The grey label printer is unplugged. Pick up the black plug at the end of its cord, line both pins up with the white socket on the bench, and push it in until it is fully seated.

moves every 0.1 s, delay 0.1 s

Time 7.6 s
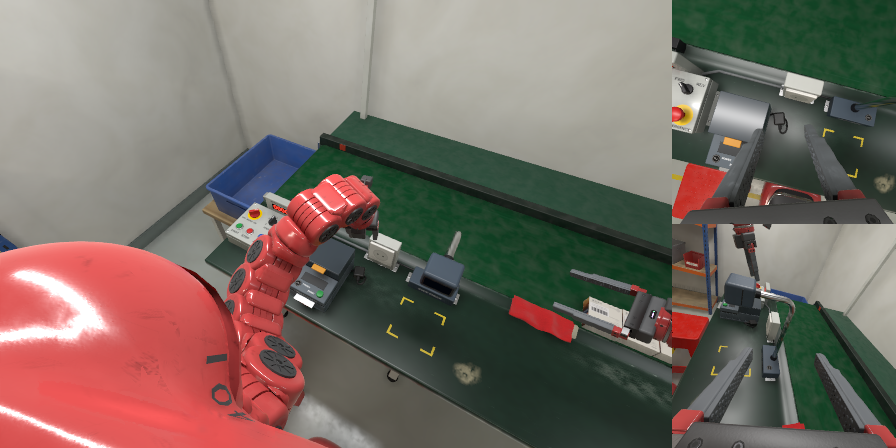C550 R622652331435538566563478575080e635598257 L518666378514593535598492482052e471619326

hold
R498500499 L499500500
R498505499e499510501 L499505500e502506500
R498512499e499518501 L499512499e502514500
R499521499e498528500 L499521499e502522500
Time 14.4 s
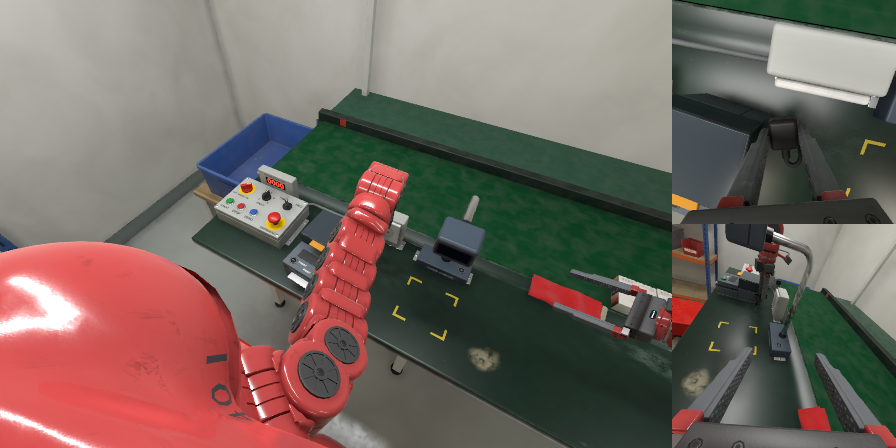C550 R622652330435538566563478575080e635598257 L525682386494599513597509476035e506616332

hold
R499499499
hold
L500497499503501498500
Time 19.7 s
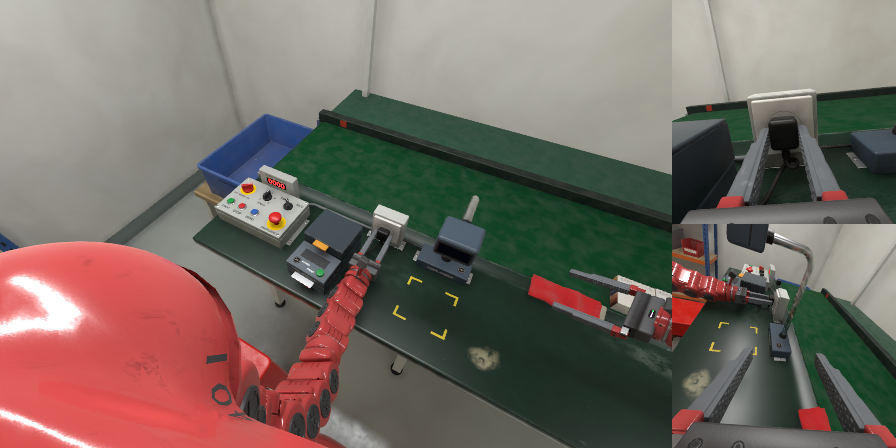C550 R622652331435538566563478575080e636599258 L536683394549496587587501451035e489669290

L506498513
L506498513
L505498512
hold
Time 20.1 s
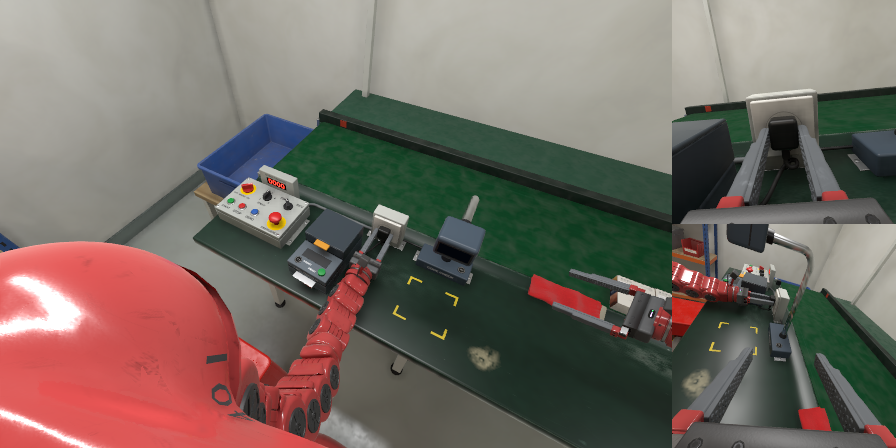C550 R622652332435538566563478575080e636600259 L536683395549496587587501451035e489669291

hold
hold
L502498507
L500498503
L499498501
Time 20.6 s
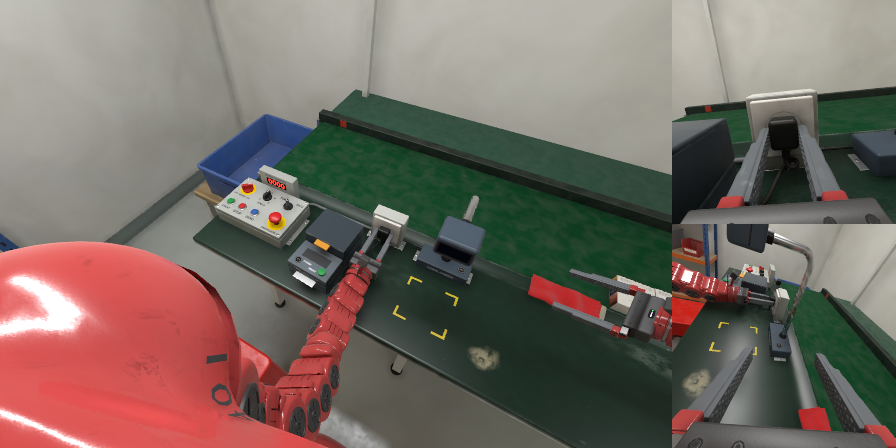C550 R622652331435538566563478575080e636600258 L536683394549496587587501451035e489669290

L498498500
L498498499
hold
L498498500
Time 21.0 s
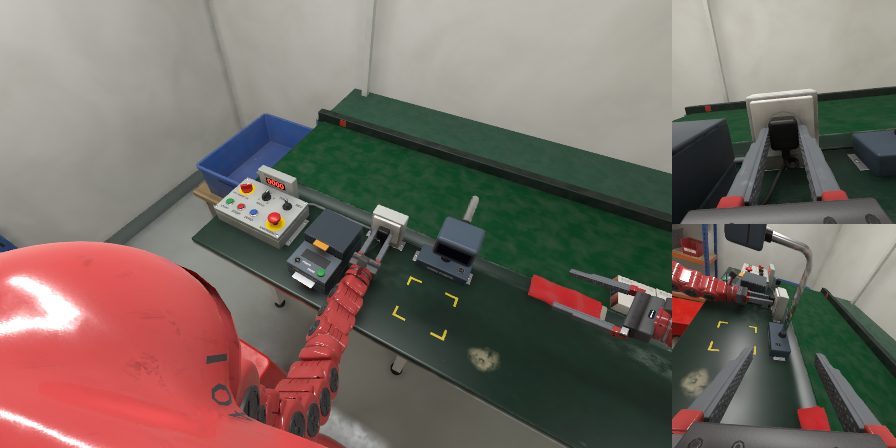C550 R622652331435538566563478575080e635599257 L536683393549496587587501451035e488669288

L498498499
hold
hold
R499498499 L499498499500500500500
hold
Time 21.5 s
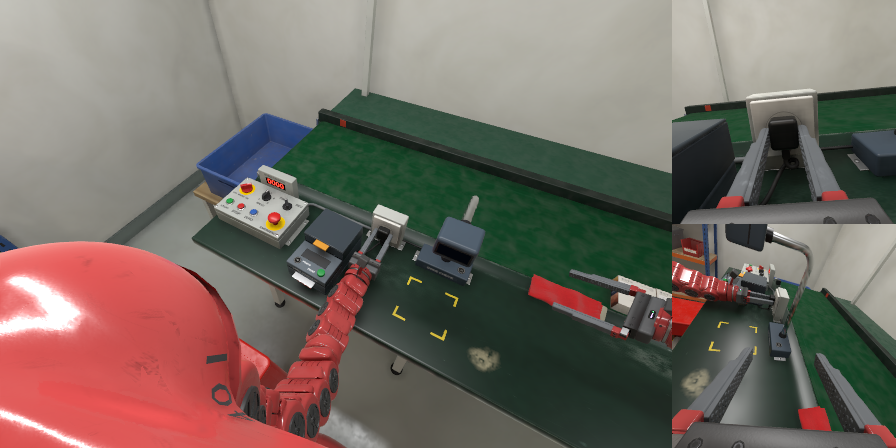C550 R622652330435538566563478575080e635598257 L536683393549496587587501451035e488669288

hold
hold
L498498499500500500517
hold
R498498499
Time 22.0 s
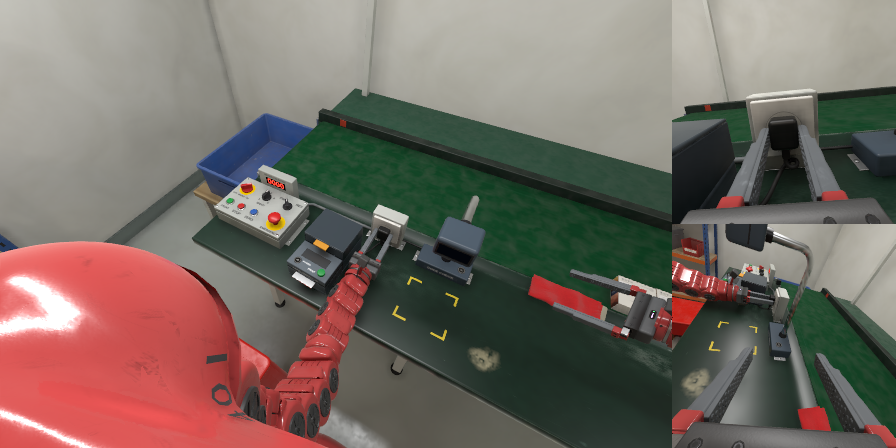C550 R622652330435538566563478575080e635599257 L536682393549496587587500451045e488669288

hold
L498500499
L490496485
L480491467
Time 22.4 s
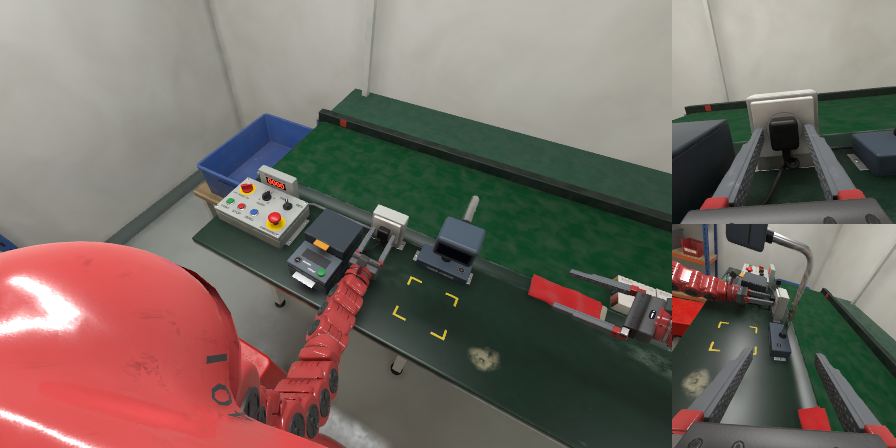C550 R622652331435538566563478575080e635598257 L535683393549496587587500451052e488669288

L476477455
L478463452
L486462465
L493471479
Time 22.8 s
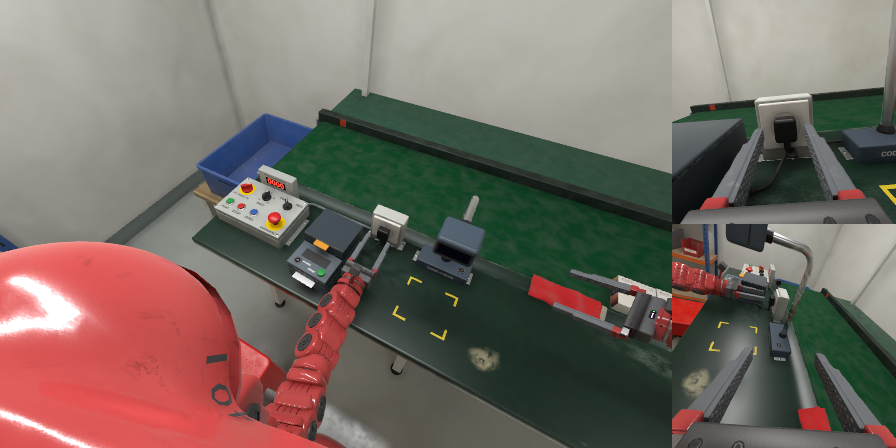C550 R622652331435538566563478575080e635599257 L529677381549498587587501451052e477670274

hold
hold
L499497499501499500500
L499498499
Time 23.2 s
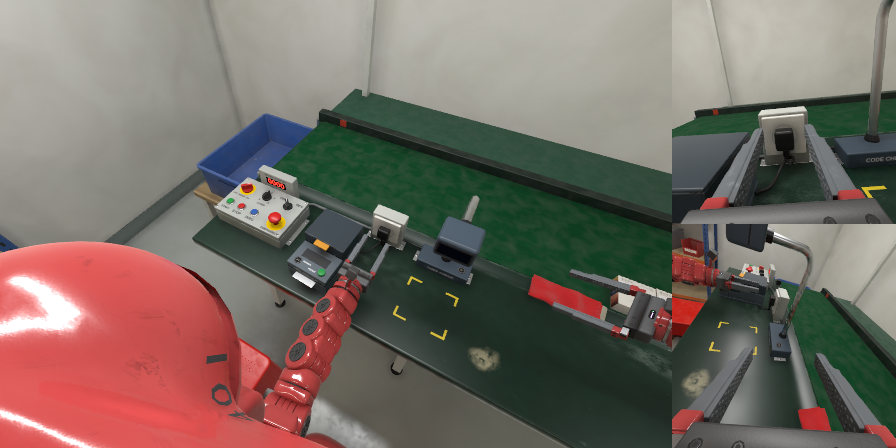C550 R622652331435538566563478575080e635599257 L528672378549497587587500451052e476670272

hold
hold
hold
hold
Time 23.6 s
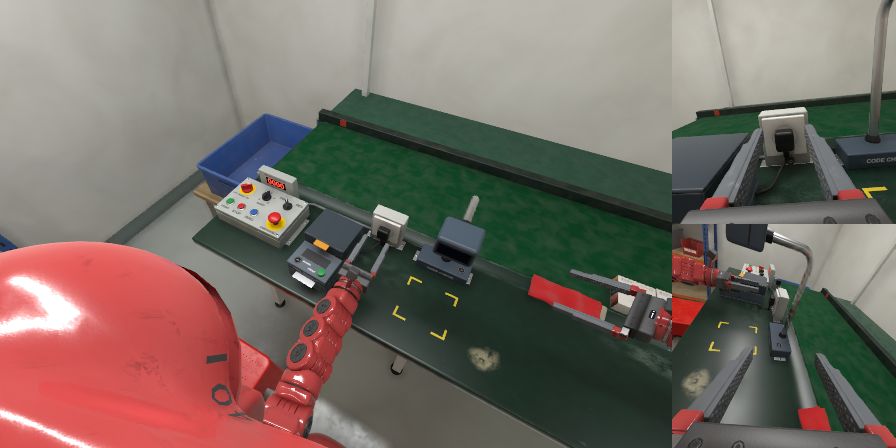C550 R622652331435538566563478575080e635599257 L528671378549496587587501451052e476670272

hold
hold
hold
hold
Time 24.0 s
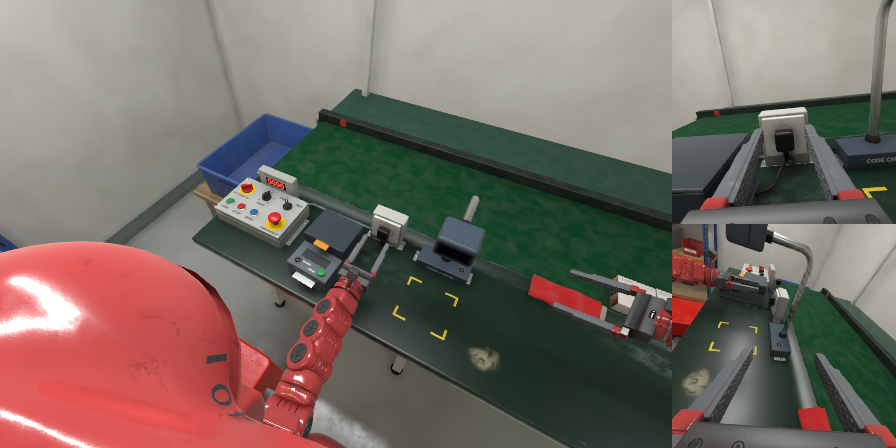C550 R622652331435538566563478575080e635599257 L528671378549496587587501451052e476670272

hold
hold
hold
hold
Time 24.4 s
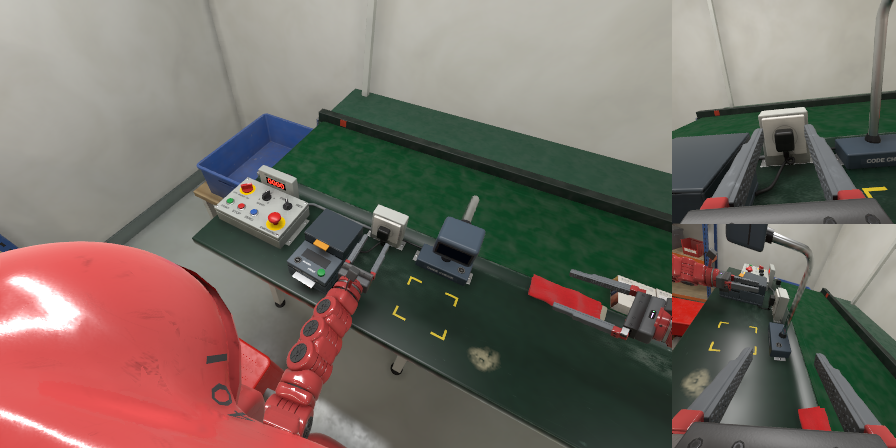C550 R622652331435538566563478575080e635599257 L528671378549496587587501451052e476670272

done
